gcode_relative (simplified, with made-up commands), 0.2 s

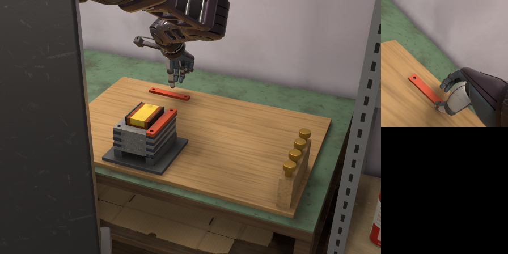R 589 -325 62, -5 2 -100, 86 -50 -6, 28, tips 13 19 104, 20 60 105, 5 60 105, -9 34 56, -18 33 50. Base. Camera -719 -152 700, 85 -14 -51, -16 -99 1

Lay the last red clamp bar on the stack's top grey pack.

G91 G1 X5.9 Y0.0 Z-2.3 A-0.9 B-2.0 C-2.5 S28.1
